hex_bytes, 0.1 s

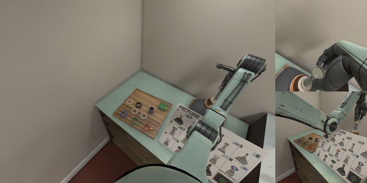R 517 508 523, 0 100 2, 66 -2 75, 38, tips 20 26 149, 32 82 150, 7 83 150, -14 52 67. Base. Camera 819, 0 72 69, 100 0 0

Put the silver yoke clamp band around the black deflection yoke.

7FE7F9805800800800CCF7EC7FF8017F77F3800800800800800800800800800800
